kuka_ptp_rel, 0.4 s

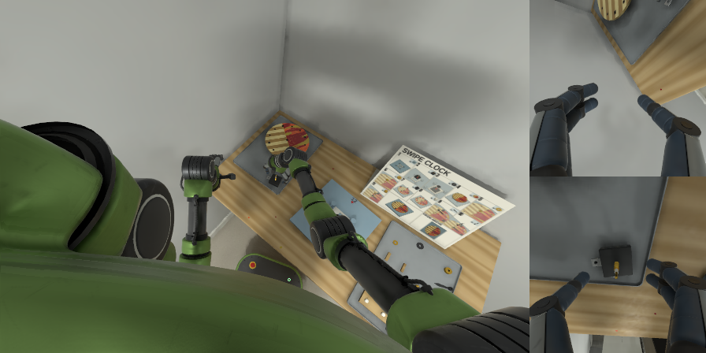R joints -31 27 52 36 -56 116, 545 126 918, 0 0 -100, -16 -99 0, 80, tips 0 -49 146, 12 48 147, -12 48 147. L joints 18 -22 137 0 -107 0, 404 330 1112, 70 24 -67, -64 -21 -74, 55, tips 0 37 145, 12 -35 147, -12 -35 147. Torso joints 823. Base. Camera 93 23 1809, 43 16 -89, 34 -94 0

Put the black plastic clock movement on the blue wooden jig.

R: PTP_REL {A1 0.33, A2 2.91, A3 -8.85, A4 3.60, A5 3.84, A6 -5.88}
R: GRIP(79.9)
L: GRIP(55.8)
